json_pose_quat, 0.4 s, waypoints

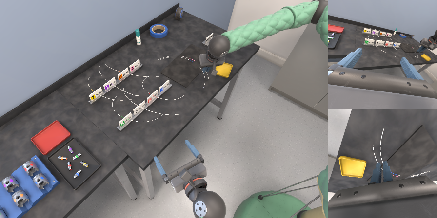R 578 -610 54, 12 -30 -95, 95 32 2, 7. L 690 -96 156, 56 -80 -21, -81 -59 7, 110. Camera 675 193 826, 9 -56 -82, -99 -14 -1
{"right": {"position": [0.578, -0.610, 0.054], "rotation": [0.139, 0.579, 0.799, -0.085], "gripper": 0.007}, "left": {"position": [0.690, -0.096, 0.156], "rotation": [0.310, 0.705, -0.332, 0.545], "gripper": 0.110}}

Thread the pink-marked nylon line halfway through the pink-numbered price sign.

{"right": {"position": [0.561, -0.612, 0.030], "rotation": [0.120, 0.622, 0.768, -0.098], "gripper": 0.009}}
